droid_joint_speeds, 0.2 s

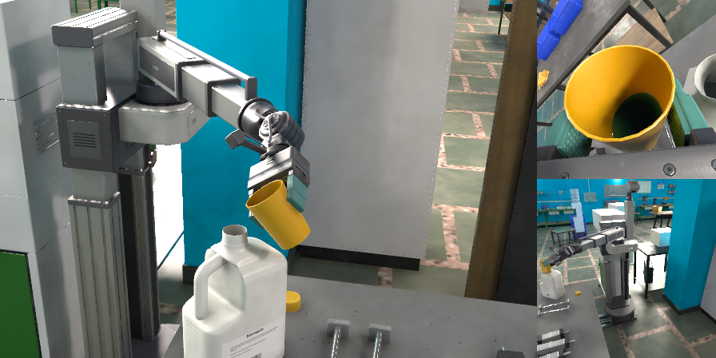R joints 50 138 138 -50 -38 -85, 507 -687 311, 14 -91 -39, -82 11 -56, 66. Torso joints 792. Base. Camera 684 -1627 773, -18 90 -39, 98 21 2

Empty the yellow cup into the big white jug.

[0.00, 0.000, 0.000, 0.00, 0.00, 0.00, 0.33, 0.000, 0.000, 0.000, 0.00]
